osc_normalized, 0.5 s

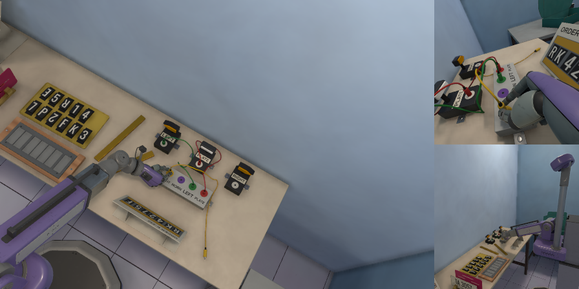R 663 -206 66, 73 -26 -64, -42 -90 -12, 0, tips 14 40 122, 16 61 122, 7 33 70, -8 29 64, -17 30 56. Camera 186 -455 1504, 43 8 -90, 48 -86 15

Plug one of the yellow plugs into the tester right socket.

[0.006, -0.003, -0.039, 0.004, -0.002, -0.001, 0.99, 0.005, 0.005, -0.006, 0.000, 0.000, 0.000, 0.000, 0.000, 0.000, 0.000, 0.000, 0.000, 0.000, 0.000, 0.000]
